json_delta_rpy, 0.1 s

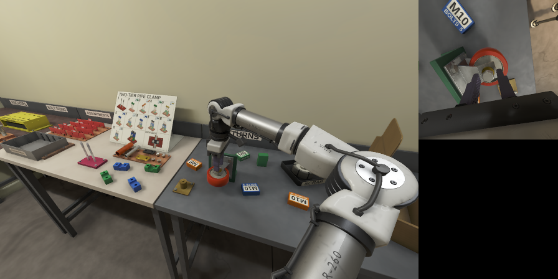R 730 -28 137, 0 0 -100, -92 38 0, 33. Base. Camera 261 1 515, 87 1 -49, 1 -100 0

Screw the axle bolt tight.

{"arm": {"rotation": {"roll": 0.0, "pitch": -0.1, "yaw": 5.5}}}
